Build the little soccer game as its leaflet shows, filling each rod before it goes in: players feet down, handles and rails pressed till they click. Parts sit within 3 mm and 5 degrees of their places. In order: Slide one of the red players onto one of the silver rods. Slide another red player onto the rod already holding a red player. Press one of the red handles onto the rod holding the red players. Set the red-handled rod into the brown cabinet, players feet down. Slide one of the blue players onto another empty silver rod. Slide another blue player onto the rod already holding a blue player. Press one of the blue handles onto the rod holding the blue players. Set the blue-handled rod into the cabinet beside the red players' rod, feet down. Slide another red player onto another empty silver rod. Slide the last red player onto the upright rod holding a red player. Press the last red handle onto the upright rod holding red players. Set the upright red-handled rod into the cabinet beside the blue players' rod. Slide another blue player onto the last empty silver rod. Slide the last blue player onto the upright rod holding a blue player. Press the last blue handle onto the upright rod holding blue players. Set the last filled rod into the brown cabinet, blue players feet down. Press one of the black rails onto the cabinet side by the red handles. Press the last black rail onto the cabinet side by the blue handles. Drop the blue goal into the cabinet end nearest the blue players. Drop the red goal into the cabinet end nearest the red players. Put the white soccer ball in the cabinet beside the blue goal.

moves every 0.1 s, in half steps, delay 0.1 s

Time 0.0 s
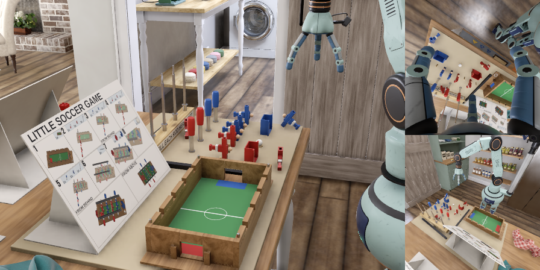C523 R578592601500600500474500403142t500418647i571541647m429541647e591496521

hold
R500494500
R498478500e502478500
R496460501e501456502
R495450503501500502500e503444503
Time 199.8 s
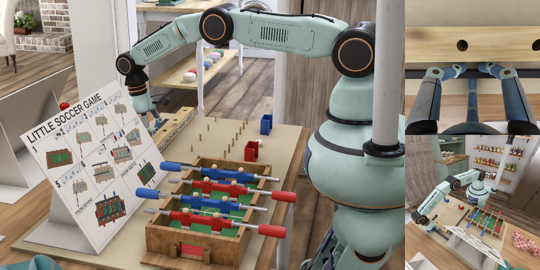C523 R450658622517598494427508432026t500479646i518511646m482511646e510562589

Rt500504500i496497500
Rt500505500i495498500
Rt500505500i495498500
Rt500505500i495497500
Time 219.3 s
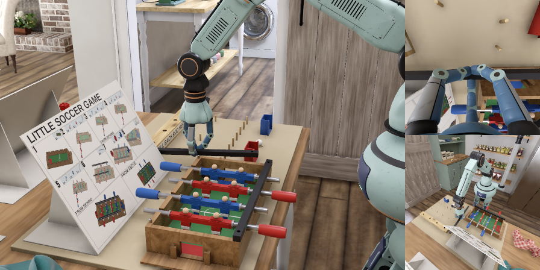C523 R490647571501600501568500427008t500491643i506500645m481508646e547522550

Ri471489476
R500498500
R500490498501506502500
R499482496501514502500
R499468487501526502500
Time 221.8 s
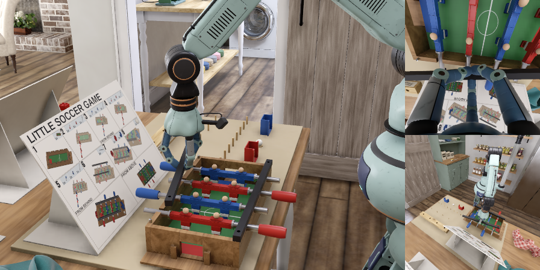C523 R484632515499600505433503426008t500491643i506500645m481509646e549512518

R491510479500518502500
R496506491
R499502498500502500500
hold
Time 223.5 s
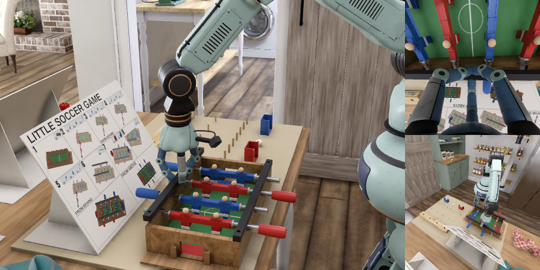C523 R481638509499600508422504437008t500491643i506501645m481509646e546517515

hold
R500500502498498500500
R498500501498496500500
hold
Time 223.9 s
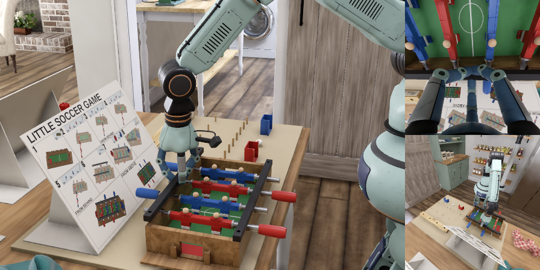C523 R481638510499600508423504436008t500491643i506501645m481509646e546517515

hold
Rt500511494i467495476
hold
hold
hold
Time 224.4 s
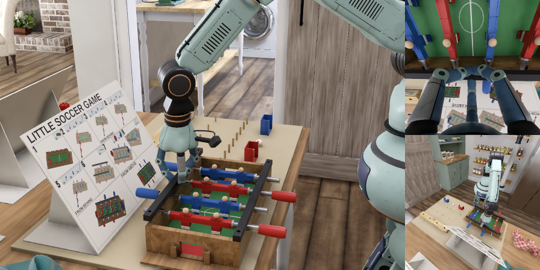C523 R481638510499600508424504436008t500491643i506501645m481509646e546517515

R502500500500502500500
hold
Ri467495475m536484473
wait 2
R499498498500498498500
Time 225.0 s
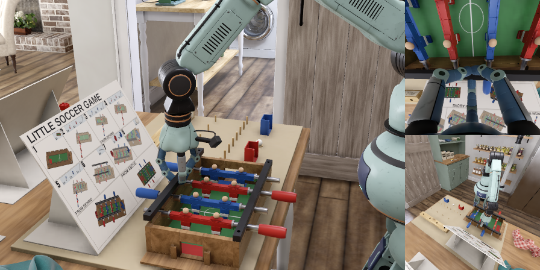C523 R481638510499600508423504436008t500491643i506501645m481509646e546517515

R499498498503498497500
hold
hold
Rt500510495
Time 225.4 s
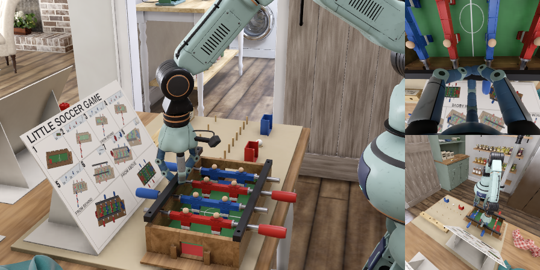C523 R481638509500600509424506436008t500491643i506501645m481509646e545518514

hold
hold
R500504502
R500506502i466496475
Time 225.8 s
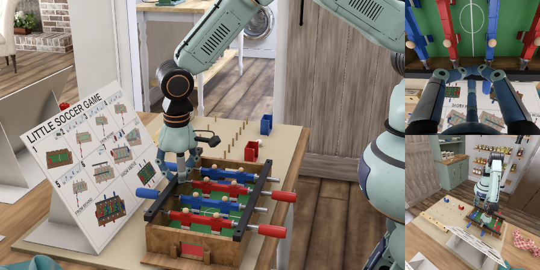C523 R481638509500600509424506436008t500491644i506501645m481509646e545518514

R500508500
R500508500
R500508500i467497476
R500506500
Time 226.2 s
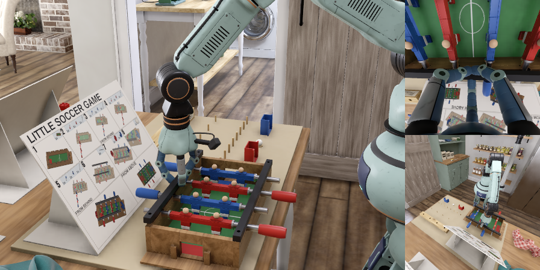C523 R481640510500600509424506436008t500491644i506501645m481509646e545519514

R500504500
hold
hold
R500506500t499511494i465495473m539482468
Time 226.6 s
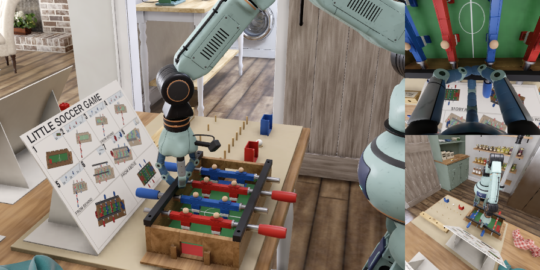C523 R481641510500600509424506436008t500491643i506501645m481509646e544520514

R500514500t499512493i463494471m541481466
R500520500i463494470m540482467
R500526500t499513493i464494471
R500530500t500520485i468484470m536481473
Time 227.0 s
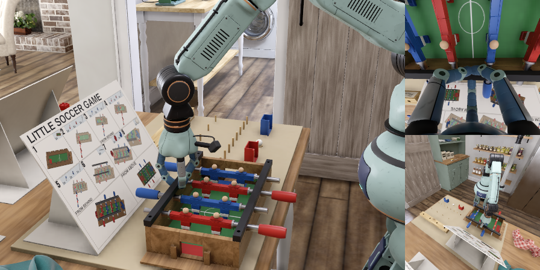C523 R481641509500600509424505436008t500491643i506500645m481509646e544520514

R500530500
R502530500
R502526500
R502518500
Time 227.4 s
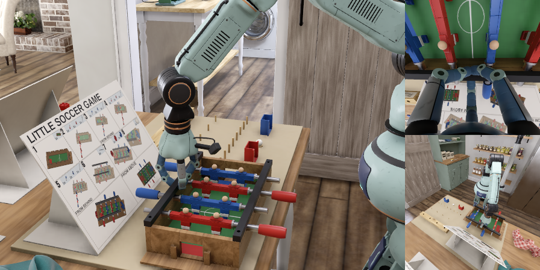C523 R481642509499600509424505436007t500491642i505499644m481508645e544520514

R502508500
R501498502
R502492500
R502492500
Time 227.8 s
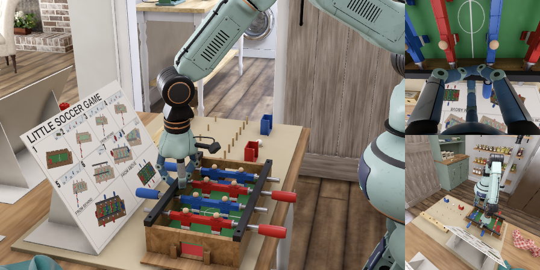C523 R481642509500600509424506436008t500491642i506499644m481508645e544520514

R502492500
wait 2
R502494500
R502496500t500516491i475489480m529485482
Rt500506497i490496494m511494495
R502496500t500499500i501500500m499500500
Rt500497500i502501500m498501500
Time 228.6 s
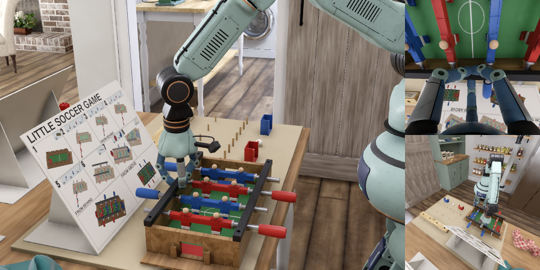C523 R481641509500600509424506436009t500490643i506500645m480508646e544520514

Rt500495500i504502500m497502500
Rt500485502i515511501m492506500
Rt500483503i516513501m491508500
R500502500t500489502m496505500
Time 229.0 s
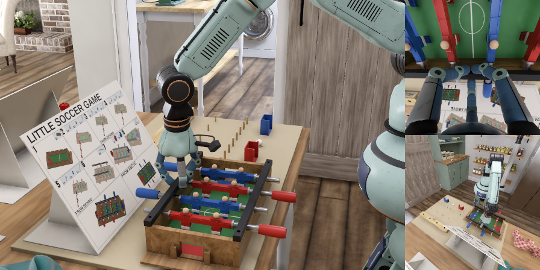C523 R481641510500600509424506436027t500480644i515505646m474513646e544520514

Rt500496501m502500500
Rt500500501m505498500
Ri501501501
hold
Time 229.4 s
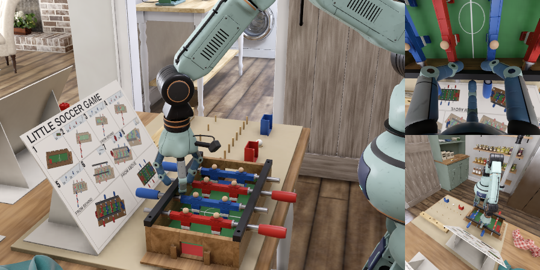C523 R481641510500600509424506436041t500472646i524513646m473515646e544520514

hold
hold
hold
R500500500i500501500
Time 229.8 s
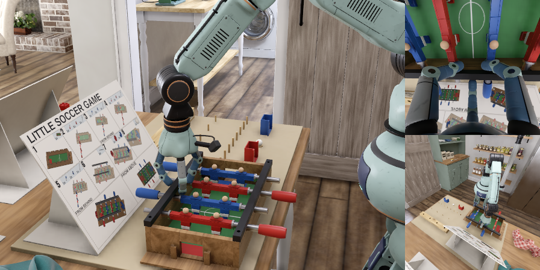C523 R481641510500600509424506436040t500473647i524513647m476514646e544520514

R500498500
R500486500
R501472504
R508460518500498498500
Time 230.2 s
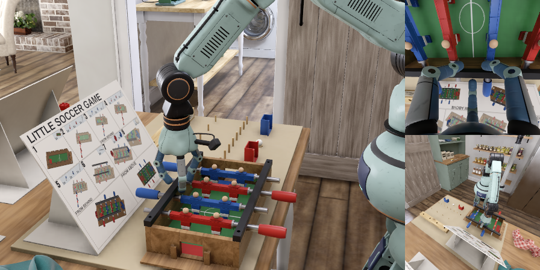C523 R481639510500600509424506436040t500473647i524514647m476514646e545519514

R517452539501496496500t500494500i505503500m495503500
R529454565500496492500t500482500i515509500m485509500
R538464588501498490500t500478500i519511500m481511500
R543476600501498490500t500483500
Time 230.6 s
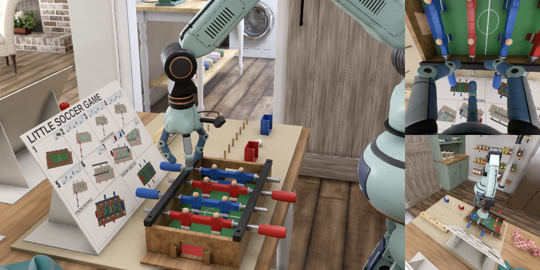C523 R487629523504599509426509434068t500457647i536521647m464521647e551510521

R544484602501498488500
R544490604499498487500
R543494606499500487500
R543498606499500489500
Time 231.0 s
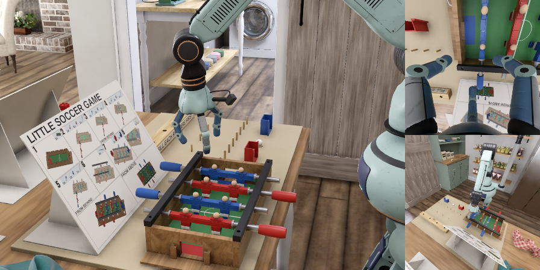C523 R497626546513599508427515433085t500449647i543526647m456525646e554507533

R545502606499502489500
R546504604497502489500
R545506606496502491500
R545510608496502491500
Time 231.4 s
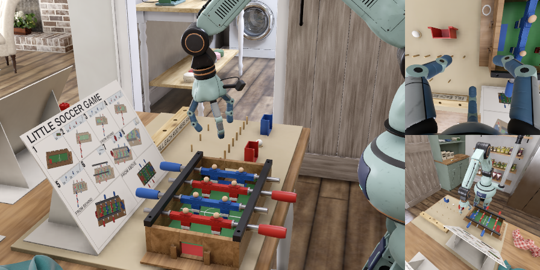C523 R505627566519598505428518433085t500449647i544526647m456526646e556508542

R545512606496502493500
R546512604495502495500
R544512604495502495500
R546516604495502495500
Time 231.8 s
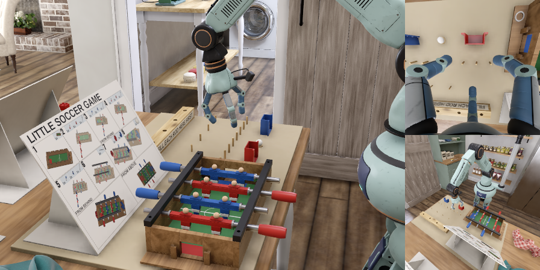C523 R516629593525597500428519434085t500449647i544526647m456526646e558512558

R546520604495502497500
R546520602494500499500
R548522605496500499500
R548524605496500501500
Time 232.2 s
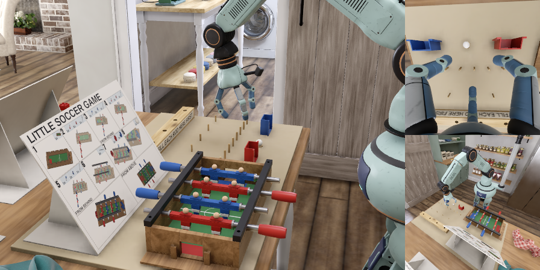C523 R525633612526596496428517433085t500449647i544526647m456526646e561518569

R548526603496498501500
R549530599498498501500
R544528587500498502500
R533522566500498502500
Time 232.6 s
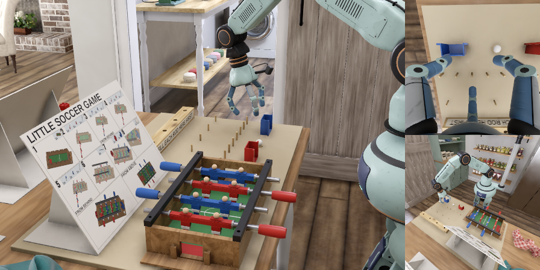C523 R537640637525596492428513432085t500449647i544526647m456526646e566530586

R519514540
R510508519502498500500
hold
hold
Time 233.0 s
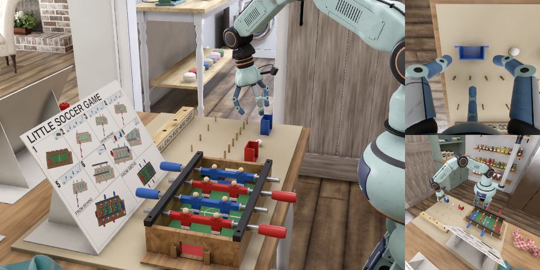C523 R540642642525597492429513431085t500449647i544526647m456526646e568533589

R500500500500500500500
R500500500
hold
R502510499
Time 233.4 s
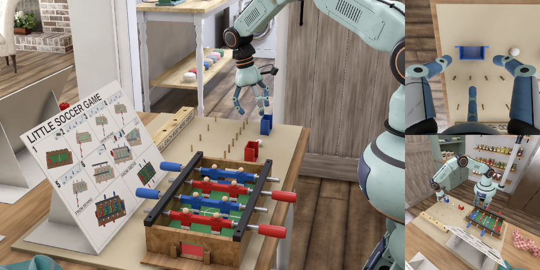C523 R540642642525597493429513431085t500449647i544526647m456526646e568533589

R507520498
R511534499
R511540499500502500500t500506500i495497500m505497500
R509534498t500512500i490494500m510494500
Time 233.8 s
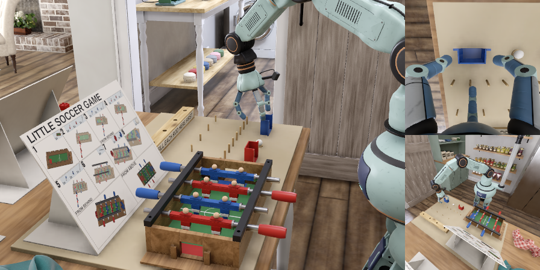C523 R541647642525597492429513431085t500449647i544526647m456526646e568535590

R507522498t500512500i490494500m510494500
R504510499t500512500i490494500m510494500
Rt500503499i497498499m503498500
Rt500505498i494496498m505497499
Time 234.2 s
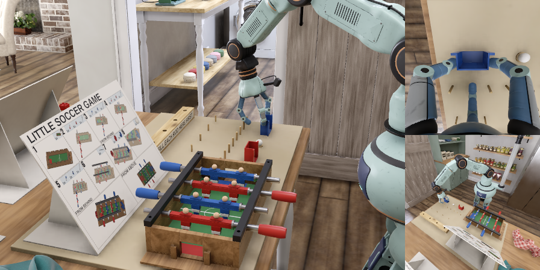C523 R543651641525597492428513432061t500461647i534521647m468519646e568537591

Rt500508498i490493497m508495498
Rt500508498i489492497m508495497
Rt500510498i488491497m508495498
Rt500510498i489490497
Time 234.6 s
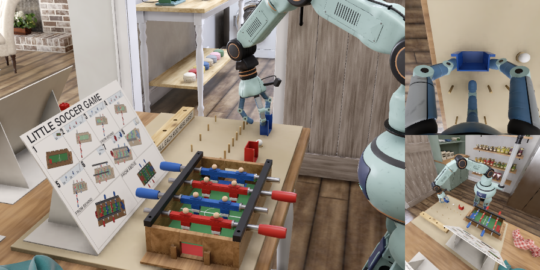C523 R543651641525597492428513432053t500462646i532521646m476514644e568537591

Ri490489497
hold
R498492500
R500482500
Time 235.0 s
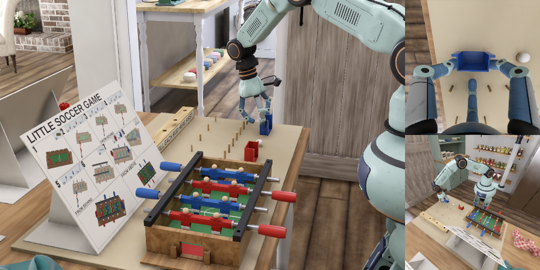C523 R542651641525597492428513432051t500463646i531522646m478512644e568537591

R500466500
R500450498500502500500i491487497
R497442487502510500500
R493440471503520505500
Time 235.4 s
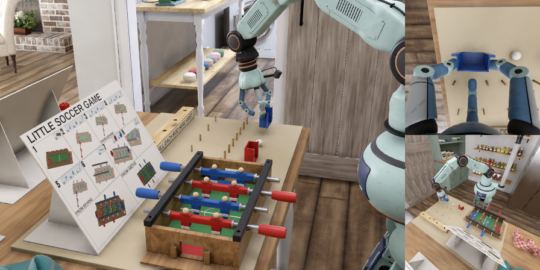C523 R542641640524597492426513434051t500463646i531522646m479512644e569530588

R486444449502532509500
R481454429501544511500
R477462412501552511500
R473472402500556508500i492486497
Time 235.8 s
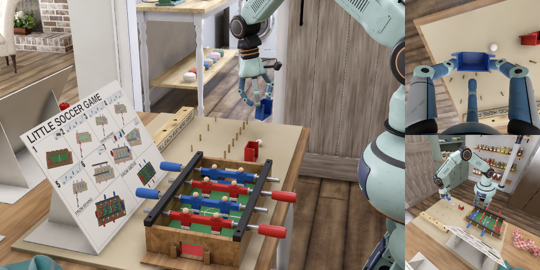C523 R539632629515598489411509455051t500463646i531521646m479512644e571519582

R472484400496556507500
R472492398494556507500
R473498396495556505500
R471504396493556502500
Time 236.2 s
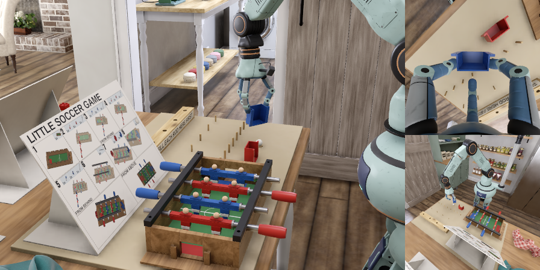C523 R532628604503599483400503500051t500462646i533521646m479512644e573506569

R469510393492556500500
R469516393492556498500
R471520394491554496500
R471524396491554496500
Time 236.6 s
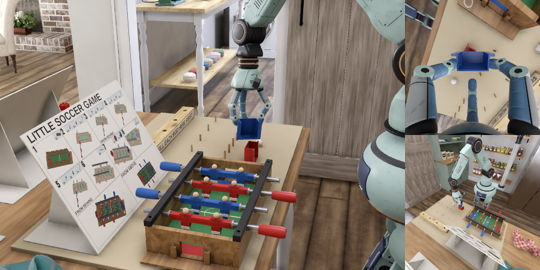C523 R526631583497598479407505536051t500462646i533521646m479512644e571503562

R472530398491552496500
R474532409491548494500
R480526431493536494500
R486518457497522495500
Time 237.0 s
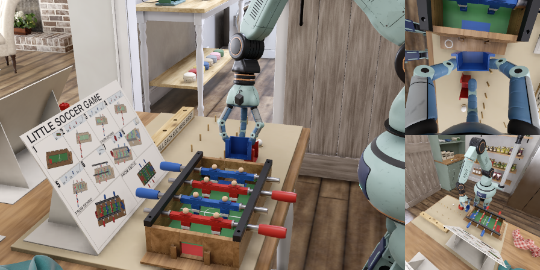C523 R520637561493597475428512568051t500462646i533521646m479512644e565503553

R493510480499510498500
hold
R500500500498500501500
hold
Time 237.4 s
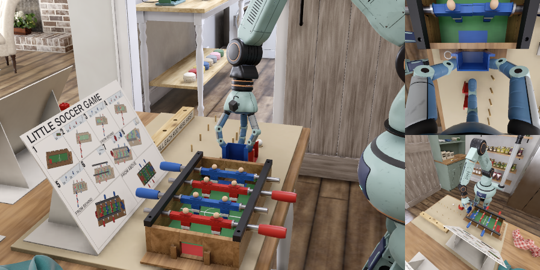C523 R519639559493597475431513572051t500462646i533521646m479512644e564504552

hold
R500504494501500504500
R499508489500498506500
R498510493
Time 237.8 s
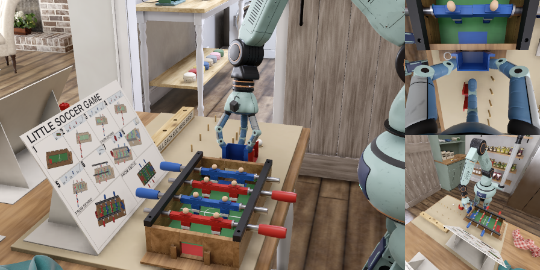C523 R519639558491596475431512571051t500462646i533521646m479512644e564504552

R500510498i492486497
R500512500
R500514500
R500514500
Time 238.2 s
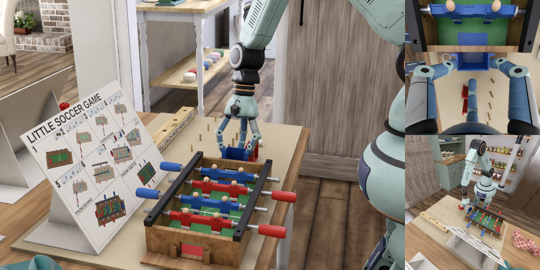C523 R519642557490596475430512571052t500462647i533520647m479512644e562506553

R500512500
R500508500
hold
hold
